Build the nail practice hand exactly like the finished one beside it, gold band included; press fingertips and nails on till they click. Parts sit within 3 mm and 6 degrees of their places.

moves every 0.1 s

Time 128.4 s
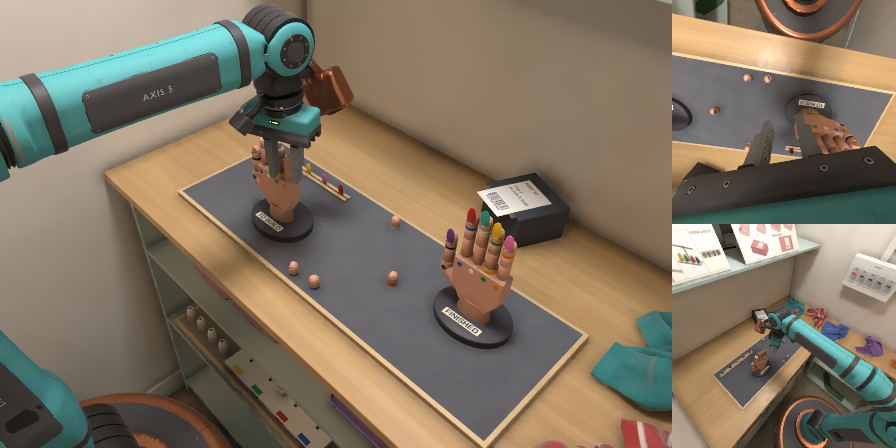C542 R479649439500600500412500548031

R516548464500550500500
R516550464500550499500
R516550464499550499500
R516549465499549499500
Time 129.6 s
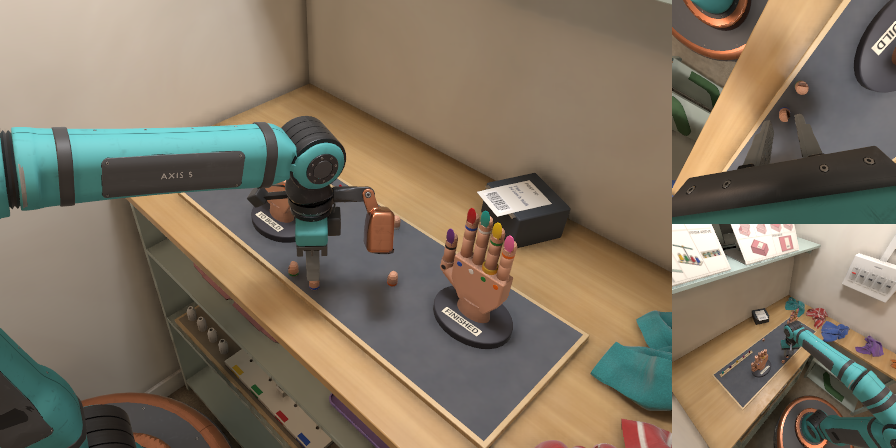C542 R489679418500600500497500600031

hold
R499503500
R499508500
R499515500
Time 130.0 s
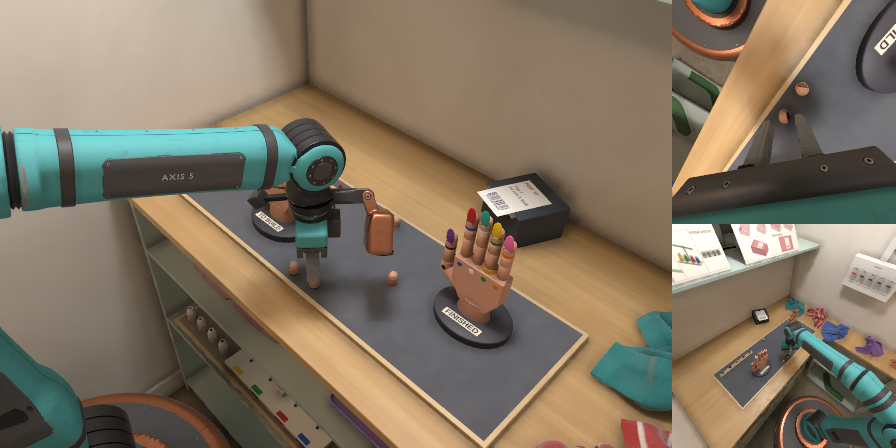C542 R489680418500600499497501600031

R499520500
R499520500
R499516499
R499510499
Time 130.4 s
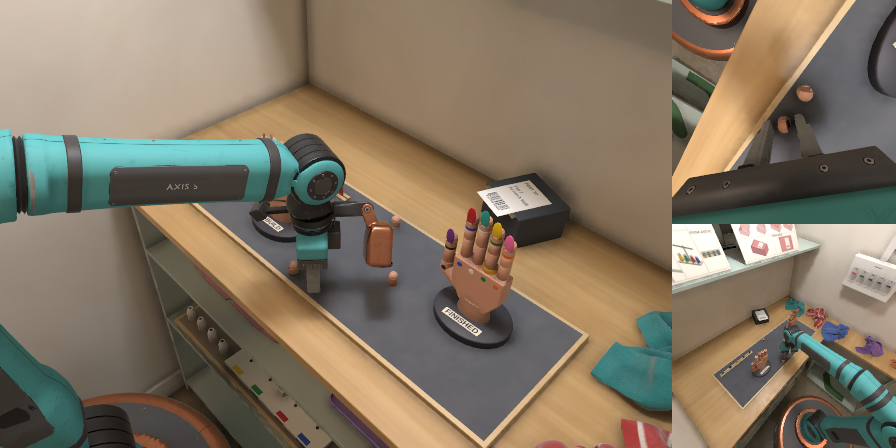C542 R489687418500600499497501600031

hold
hold
R499499500500500500469
R499499500
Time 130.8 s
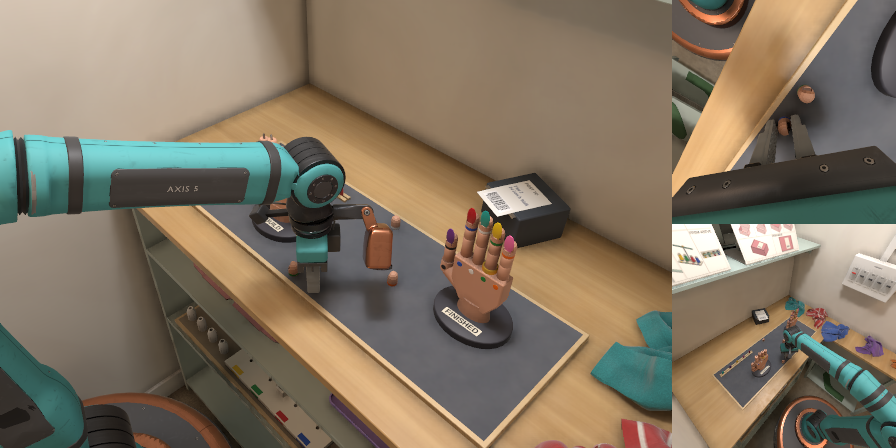C542 R489687418500600499497501600017

hold
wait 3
R499491501501499499500
R498481502501496499500
R496464507500490500500
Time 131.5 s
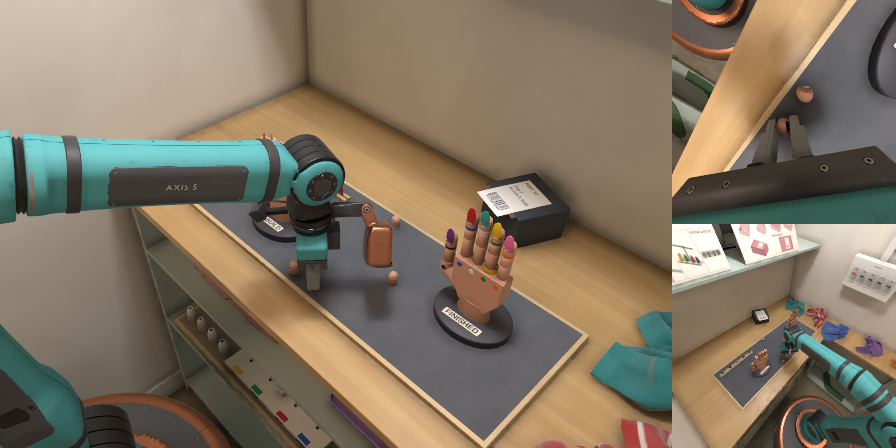C542 R489685419500600500495500600017

R493449513500482500500
R490437521500471500500
R487429528500462500500
R485426532500456500500
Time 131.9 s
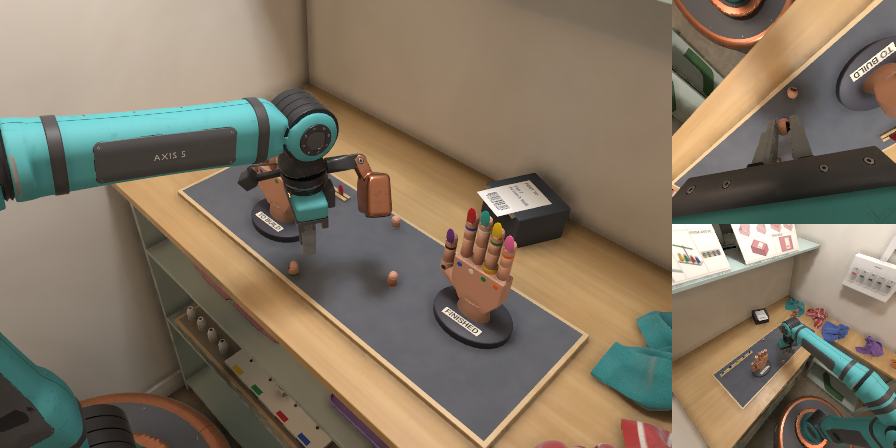C542 R487667424501600500469501595017

R483426535500453501500
R483428536501452501500
R483433536501451501500
R483447536501451501500
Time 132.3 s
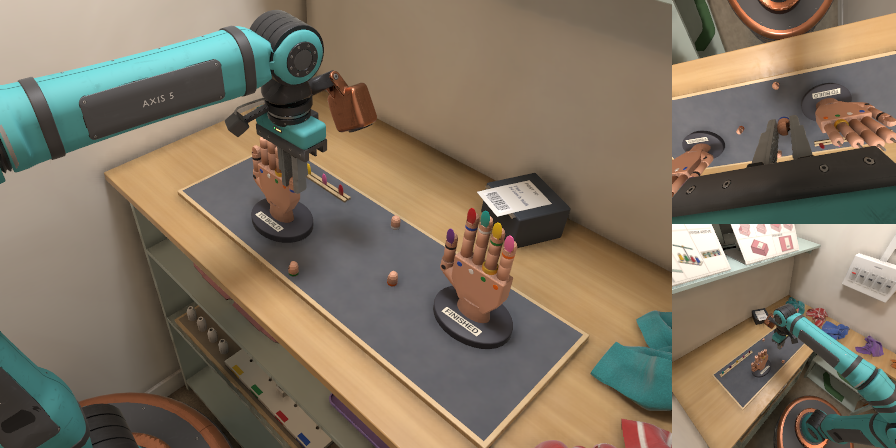C542 R482644436500600500425501566017

R483463536500451501500
R482479536500451501500
R482490536500451500500
R483496536501451500500
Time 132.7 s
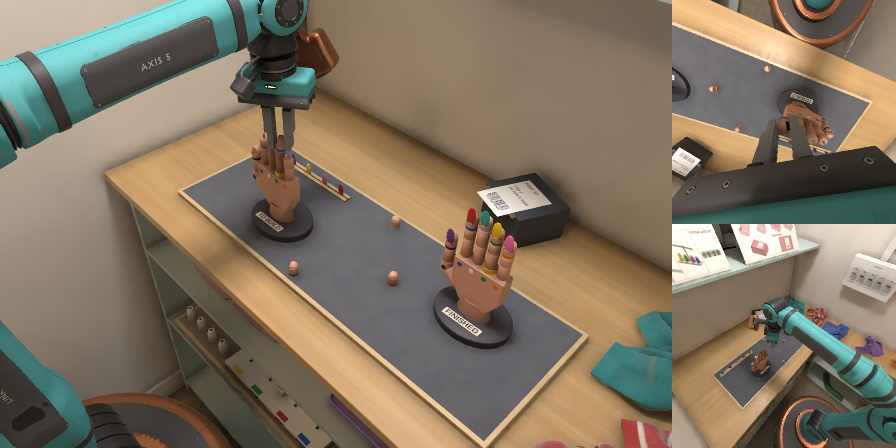C542 R476635447500600499401500517017

R483499536501451501500
R483499536501451501500
R483499536500452501500
R485500532500456500500
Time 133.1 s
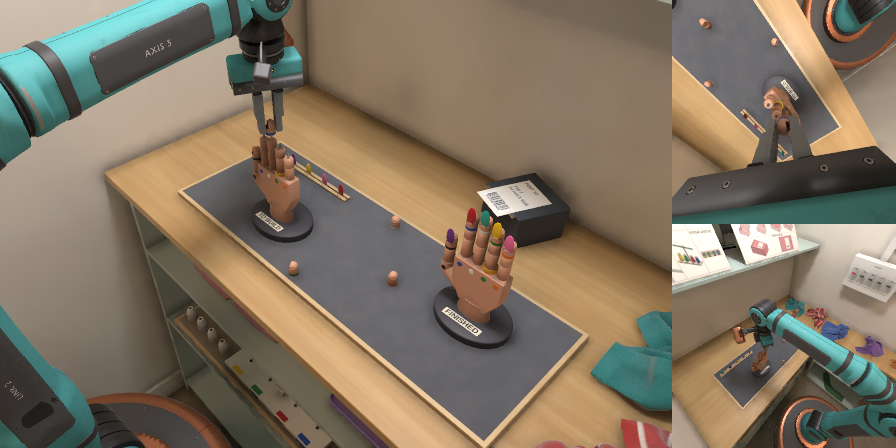C542 R471635459500600500407500463017

R487500528500462500500
R490499520501472500500
R493499513501482500500
R496499506500490501500
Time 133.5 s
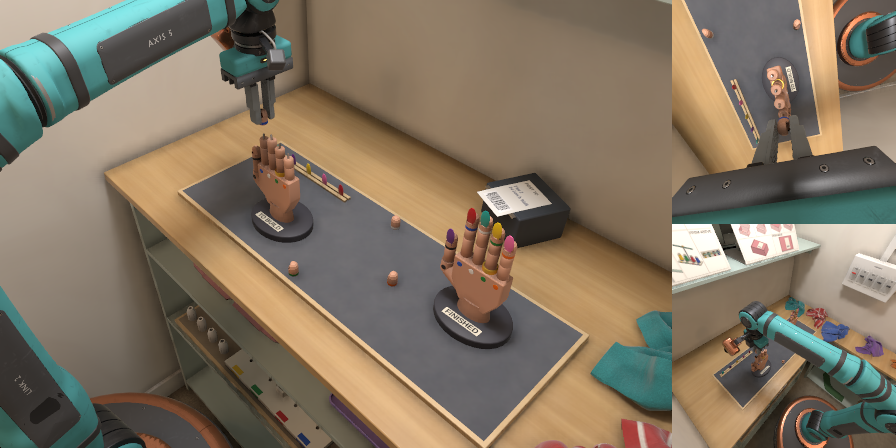C542 R467635467501600500426500432017

hold
hold
R499499500500500500500
hold
hold
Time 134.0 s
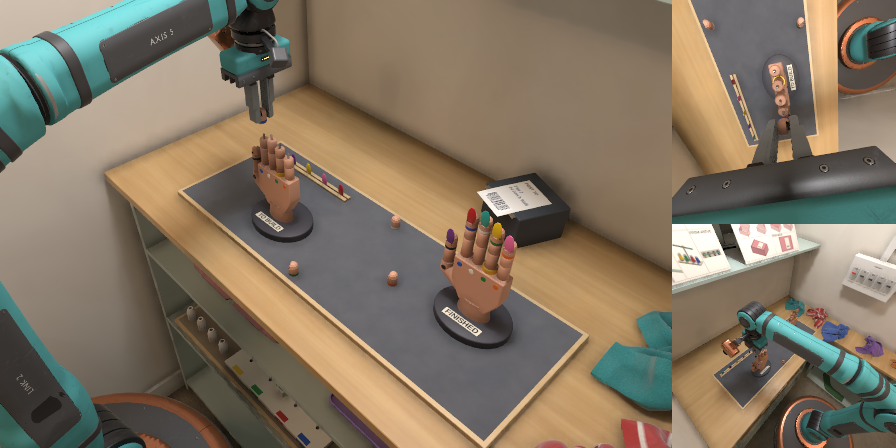C542 R467635468500600500429500430017

hold
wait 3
R500504499
R500509499
R500513499
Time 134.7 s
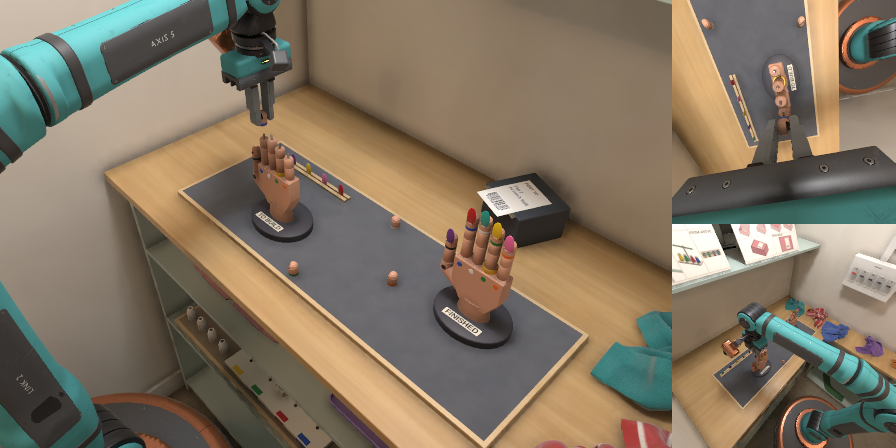C542 R467637468500600500429500430017

R500514499
R500512498
R500510499
R499508499
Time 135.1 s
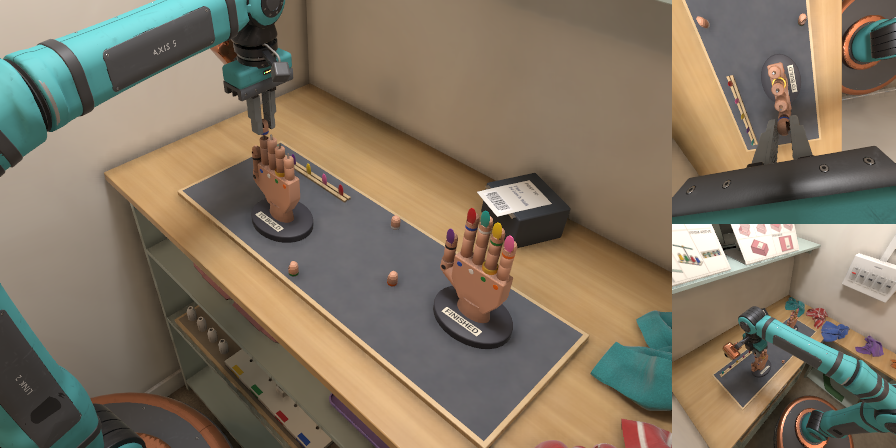C542 R467641468500600500429500430017

R499508499
R499509499
R499510499
R499511499
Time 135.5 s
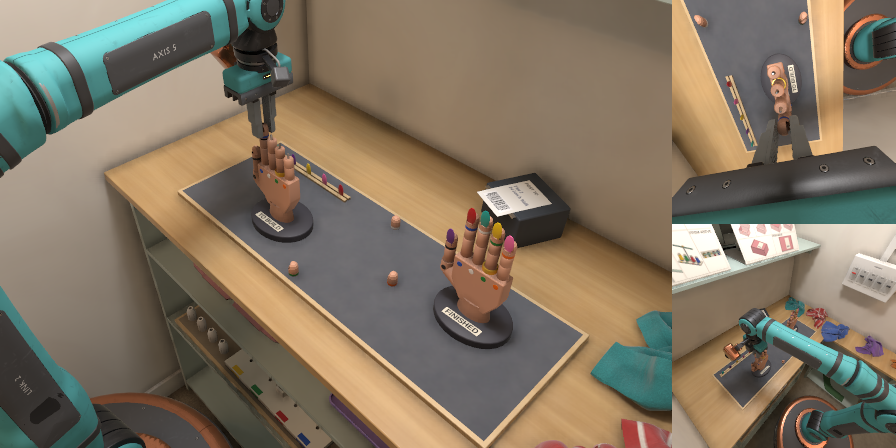C542 R467643468500600500429500430017

R499512499500500500500
hold
R499508499
R499503499
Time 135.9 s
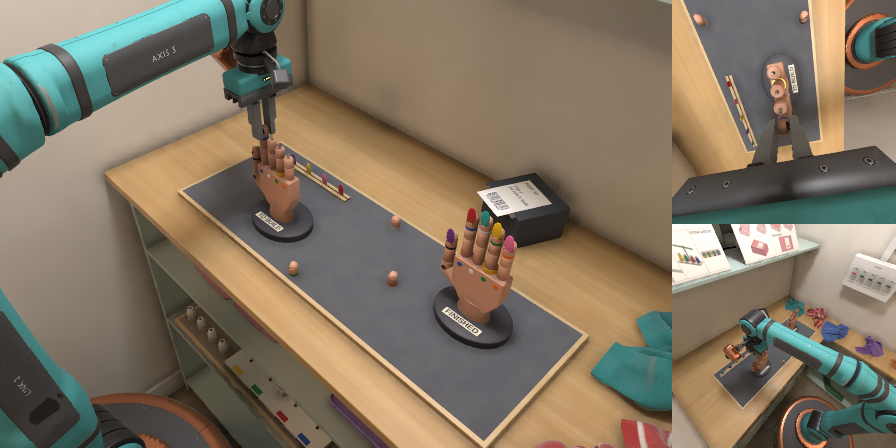C542 R467643468500600500429501430017

R499498499
R499497499
hold
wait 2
R499497499500500500510
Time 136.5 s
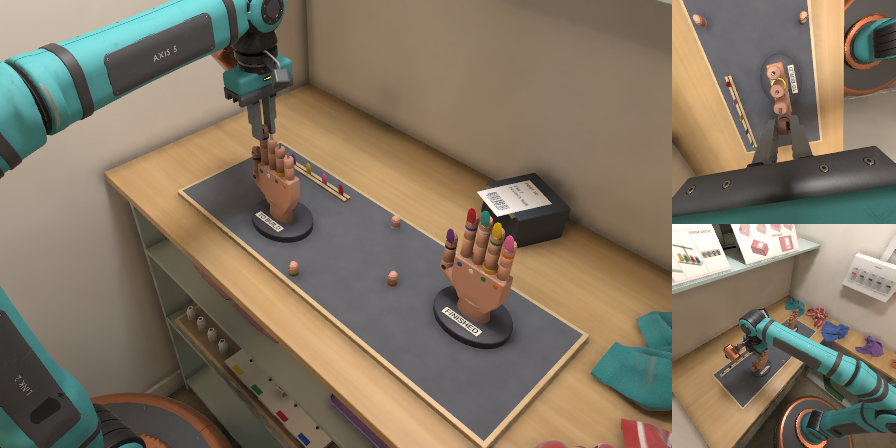C542 R467643468500600500429500430017

R499497499500500500509
hold
hold
hold
hold
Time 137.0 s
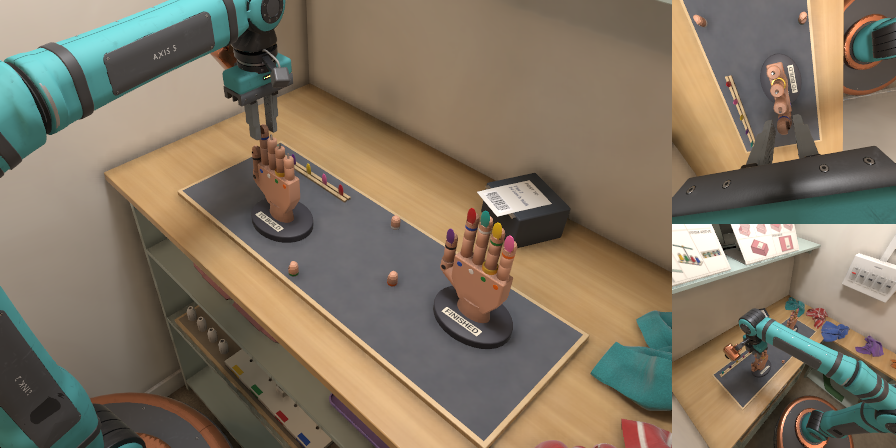C542 R467643468500600500429500430026

R500490499
R500480499
R502470499501503500500
R504466498500507500505
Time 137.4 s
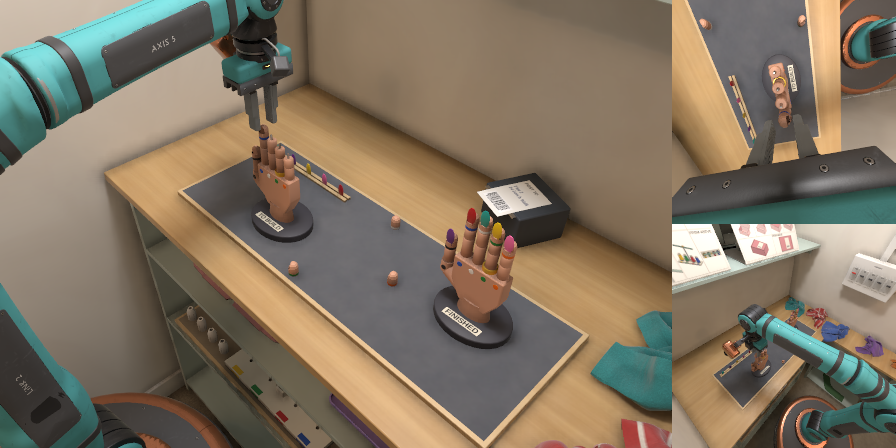C542 R468637468500600500428500431026

R511474497500516500500
R518487496500526500500
R526502494500537500500
R531512493500545500500
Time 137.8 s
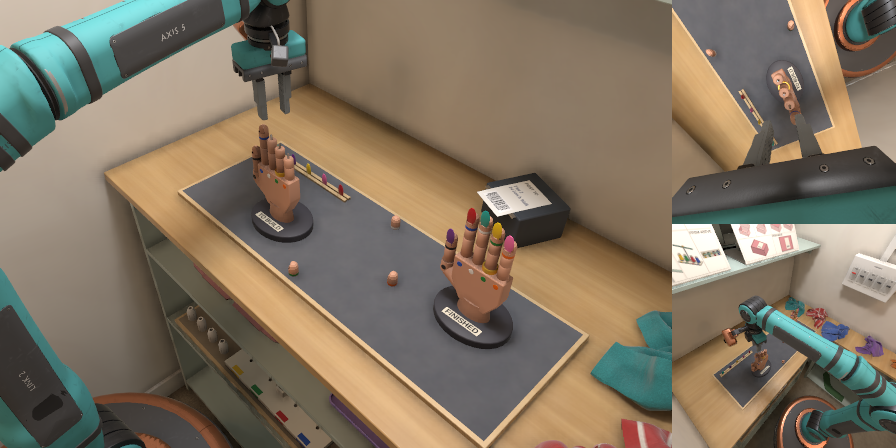C542 R474633467500600500411500455031

R535521492500550499500
R537527492500551499500
R537530492500552499500
R537531492500552499500
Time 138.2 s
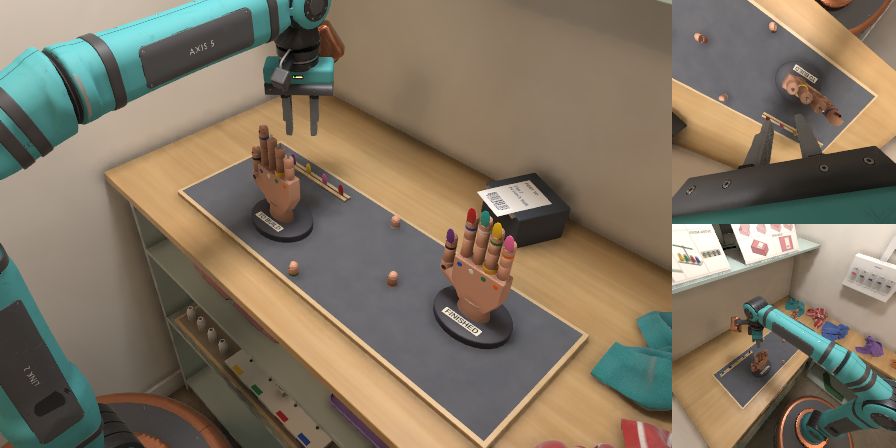C542 R486642465500600500401500511031

R537532491500553500500
R537533492500553500500
R537532492500553499500
R537532492499552499500
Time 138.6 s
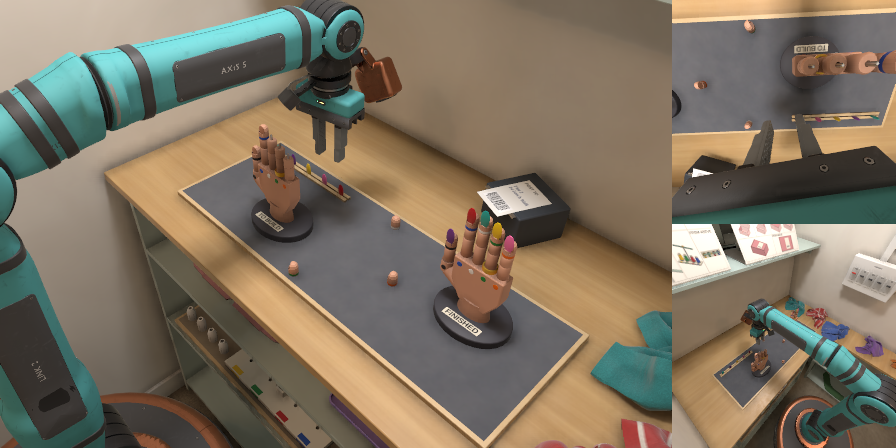C542 R498653462500600500424499565031

R537532492499552499500
R537532492500552500500
R537532492500553499500
R537532492500553499500
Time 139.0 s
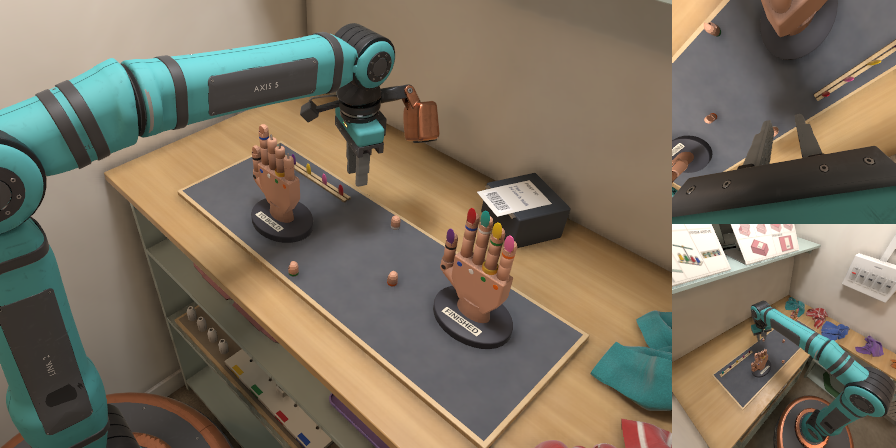C542 R510663460500600500473500596031

R537532492499553499500
R536532492499552500500
R534529492500549500500
R531526493500544500500
